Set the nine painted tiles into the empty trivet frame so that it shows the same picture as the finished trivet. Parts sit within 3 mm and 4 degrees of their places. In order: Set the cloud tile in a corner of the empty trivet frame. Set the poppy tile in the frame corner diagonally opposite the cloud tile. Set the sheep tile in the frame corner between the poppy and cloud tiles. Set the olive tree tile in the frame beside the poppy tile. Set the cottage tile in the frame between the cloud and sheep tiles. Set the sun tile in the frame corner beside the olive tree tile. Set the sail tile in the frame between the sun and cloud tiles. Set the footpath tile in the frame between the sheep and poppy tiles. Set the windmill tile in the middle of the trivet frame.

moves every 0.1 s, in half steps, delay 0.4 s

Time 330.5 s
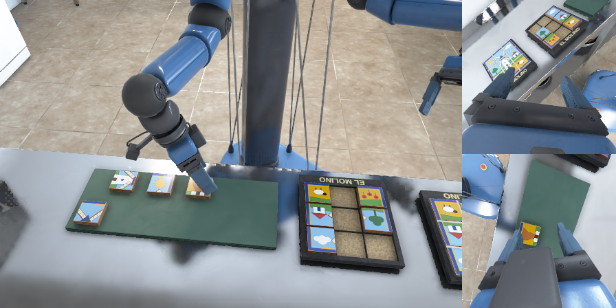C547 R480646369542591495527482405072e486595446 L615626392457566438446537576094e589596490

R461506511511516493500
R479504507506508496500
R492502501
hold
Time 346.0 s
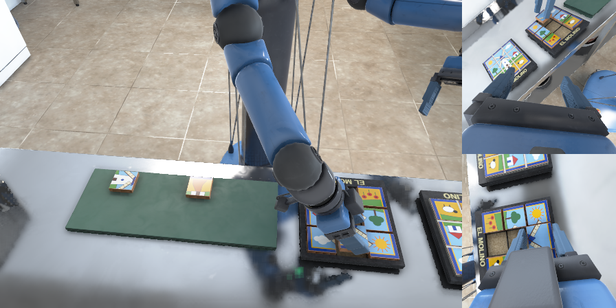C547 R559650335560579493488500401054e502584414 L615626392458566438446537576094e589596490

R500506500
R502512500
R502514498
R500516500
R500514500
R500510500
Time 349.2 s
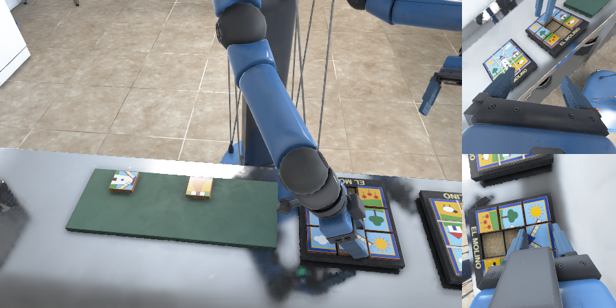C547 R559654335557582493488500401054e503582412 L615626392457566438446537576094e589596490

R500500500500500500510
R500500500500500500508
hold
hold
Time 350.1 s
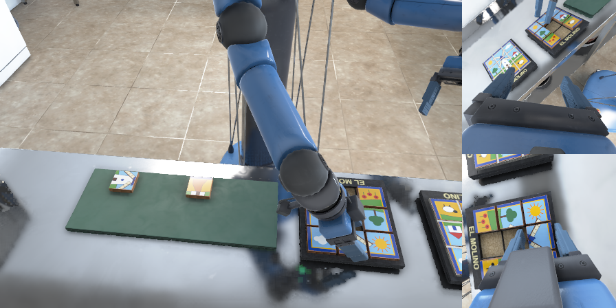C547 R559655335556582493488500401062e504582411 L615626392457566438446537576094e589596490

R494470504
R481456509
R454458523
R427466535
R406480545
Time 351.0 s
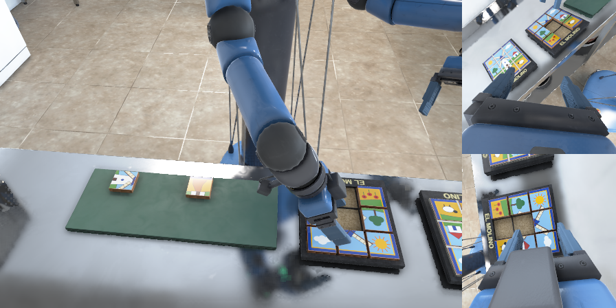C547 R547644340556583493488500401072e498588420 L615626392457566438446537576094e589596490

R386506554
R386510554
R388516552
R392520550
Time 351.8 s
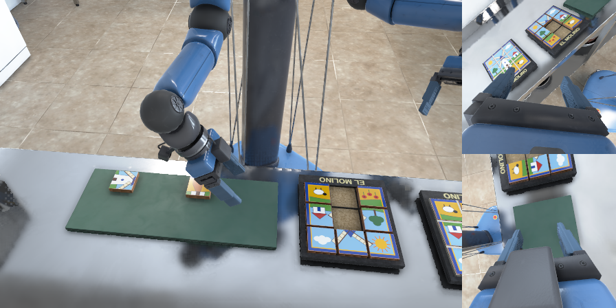C547 R498646363556583493488500401072e486595443 L615626392457566438446537576094e589596490

R473508512
R487504507
hold
hold
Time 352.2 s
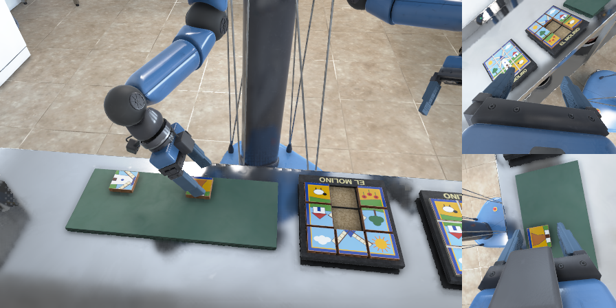C547 R481649371555583493488500401072e484595447 L615626392457566438446537576094e589596490

R500500500
hold
hold
R506508498
R514514499
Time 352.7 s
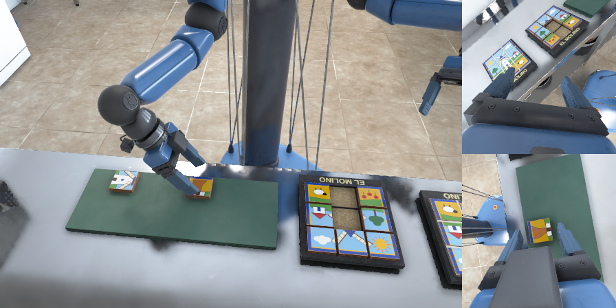C547 R478650372555583493488500401072e484595447 L615626392457566438446537576094e589596490

R516520499
R514522501
R508518501
R504514500500500500494
R502508498
R500504498
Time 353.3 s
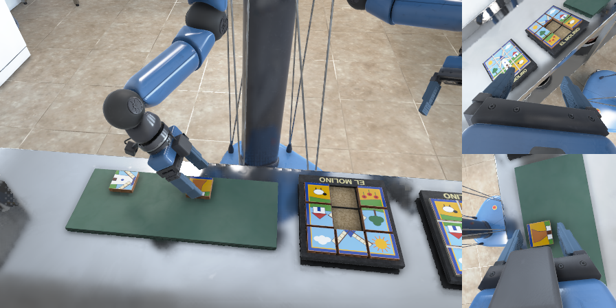C547 R481653372555583493488500401072e484595447 L615626392458566438446537576094e589596490

hold
hold
R500498502500500500482
hold
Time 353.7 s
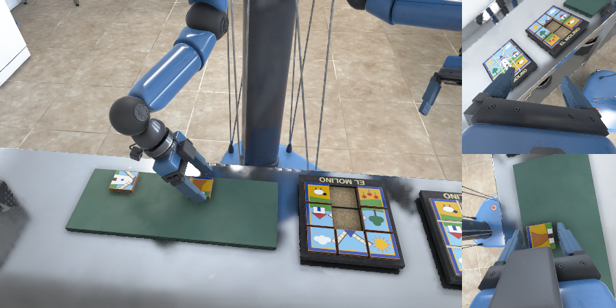C547 R482656372555583493488500401072e484595447 L615626392458566438446537576094e589596490

R500500500
hold
R500500500500500500493
hold
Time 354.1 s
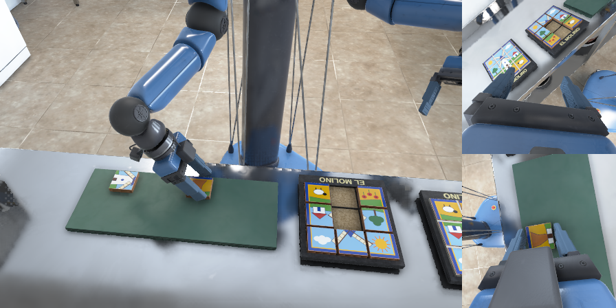C547 R482656372555583493488500401060e484595447 L615626392457566438446537576094e589596490

hold
R500492500
R502482500
R508464499
R522450498
R557450494
R591460493
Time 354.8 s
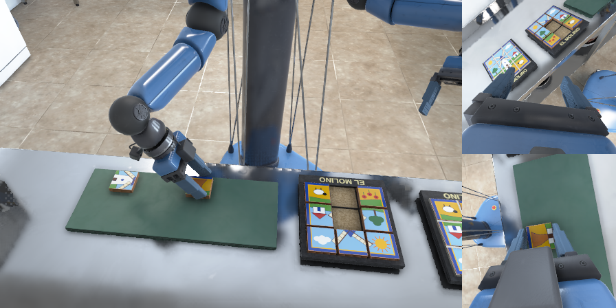C547 R482655372555583493488500401054e484595447 L615626392458566438446537576094e589596490

R619478489
R633490486
R639500486
R641504486
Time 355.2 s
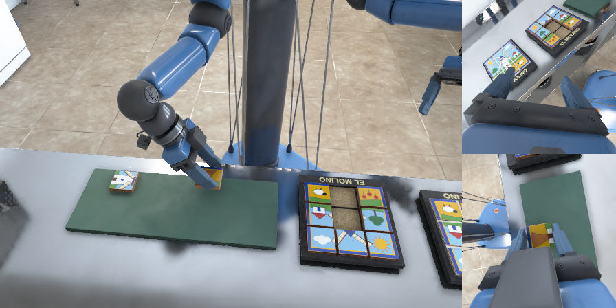C547 R488647371555584493488500401054e486595449 L615626392458566438446537576094e589596490

R641510486
R637516486
R629518487
R617518486
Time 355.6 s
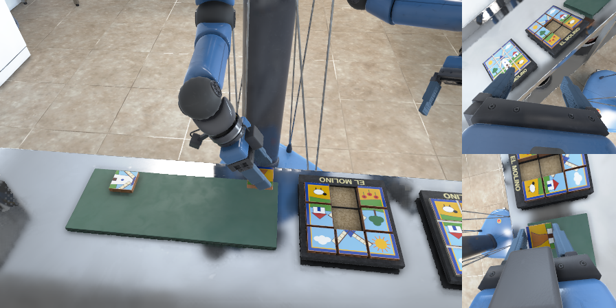C547 R520644368554584494488500401054e489596452 L615626392458566438446537576094e589596490

R593516489
R567512493
R540506495
R520502497
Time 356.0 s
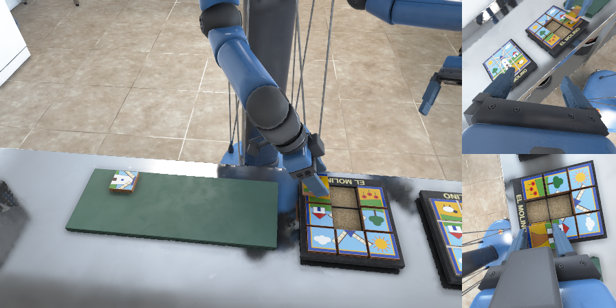C547 R549647365555583494488500401054e492595446 L615626392458566438446537576094e589596490

R506500498500498500500
R500500500
hold
hold
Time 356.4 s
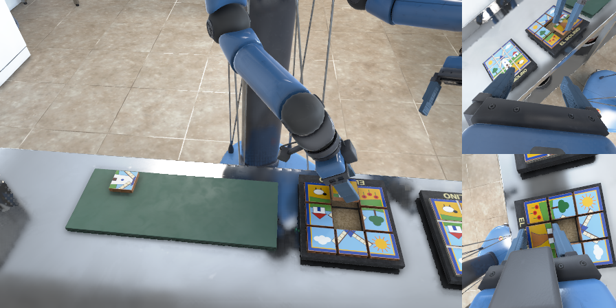C547 R562650364555583493488500401054e497594441 L615626392458566438446537576094e589596490

hold
R500506500
R500512500
R500516500
R500516500498502500500
R500514500
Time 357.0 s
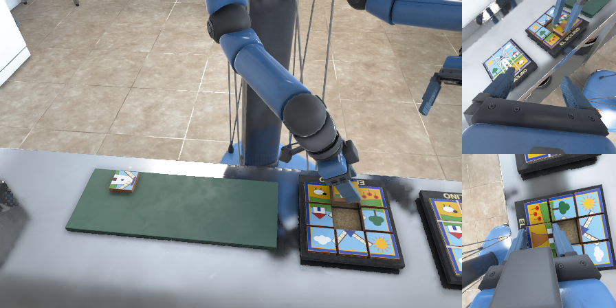C547 R563650364555583494489500401054e497594440 L615626392457566438446537576094e589596490

R500512500
R500506500
R498502500
hold
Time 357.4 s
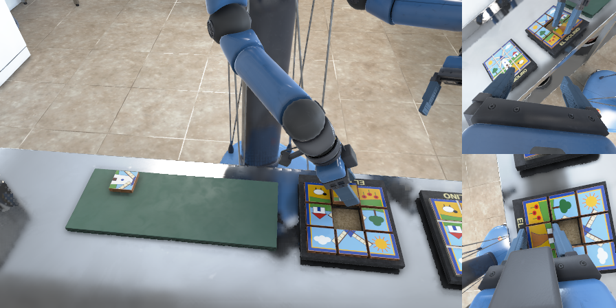C547 R563653364555583493488500401054e497594440 L615626392458566438446537576094e589596490

hold
hold
R500502502500500500510
R500502502500500500508
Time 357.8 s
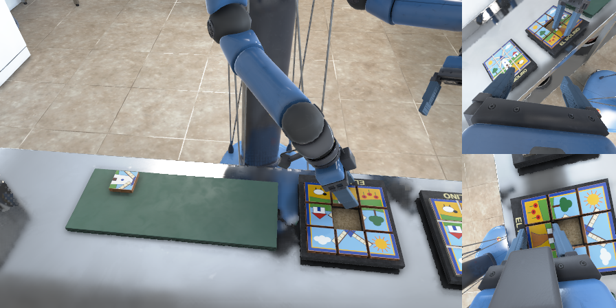C547 R563655364555583493488500401054e497594440 L615626392457566438446537576094e589596490

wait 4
R500494500500500500510
R500488500
R496476500
R488460501504504502500
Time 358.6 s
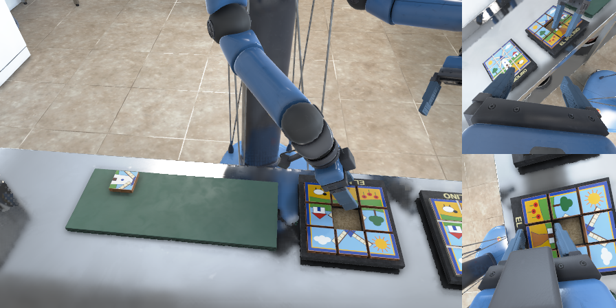C547 R563655364555583493488500401062e497594440 L615626392457566438446537576094e589596490

R464454503508512505500
R429462509514520507500
R397476513519530509500
R377488513523538514500
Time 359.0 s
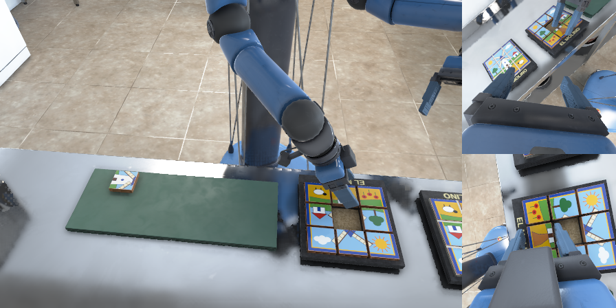C547 R562653364555583493488500401062e497594440 L615626392457566438446537576094e589596490

R367498514525542516500
R363502514525544516500
R363504514523544516500
R363502514521544516500
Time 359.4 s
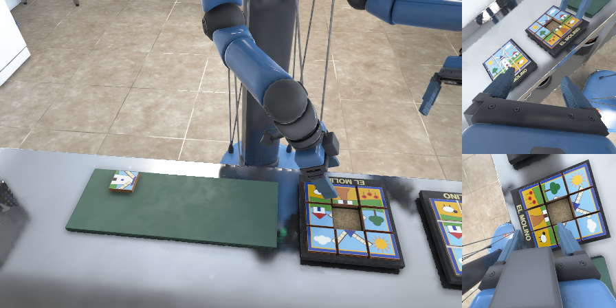C547 R548644365549587493473508404072e493595445 L615626392457566438446537576094e589596490

R362504516519546517500
R362504516517546519500
R363504514515546517500
R361504514515548517500
